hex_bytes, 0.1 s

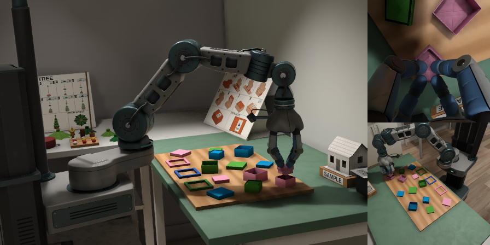R 277 447 1452, 0 100 -1, 82 1 57, 16, tips 0 -17 158, 18 0 157, 0 18 158, -17 0 158. Base. Camera 535, -1 21 98, 100 6 0

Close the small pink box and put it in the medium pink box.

7FE7FC8217F4807800FEB800800800800800800800800800800800800800800800
